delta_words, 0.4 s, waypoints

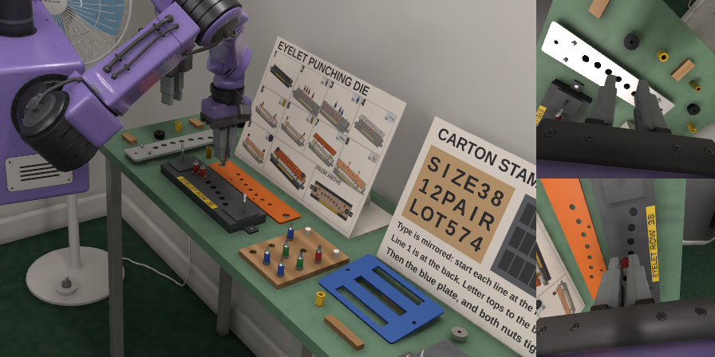R -34 783 1503, 0 100 -1, -81 0 -58, 11. L -171 780 1763, 0 100 0, 48 0 88, 26. Base. Camera 902, 4 49 87, 100 -8 0

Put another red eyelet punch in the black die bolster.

R left 32 down 21 away 36 tipaway 0 close 4 L right 0 tipaway 0 B500500500
